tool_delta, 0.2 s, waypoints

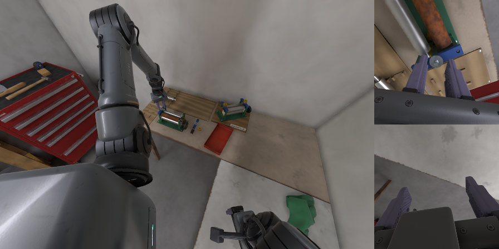R 154 511 -28, 0 100 0, 15 0 -99, 94. L -183 624 644, 0 100 0, -88 0 -47, 31. Base. Head 82 52. Camera 753, 0 79 61, 100 0 0

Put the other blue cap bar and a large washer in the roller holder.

L501501487500500492500 B500500500 E499500
